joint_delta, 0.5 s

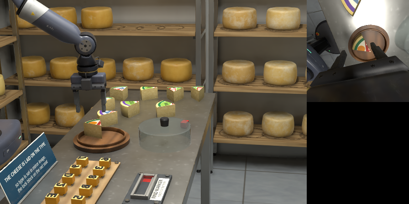R joints -10 25 100 0 54 -79, 442 68 106, 1 0 -100, 100 -2 1, 77. Torso joints 509. Base. Camera 779 -1555 655, -7 95 -31, 100 7 -3

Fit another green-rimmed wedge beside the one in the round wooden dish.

R500488493500519565500 B500500500
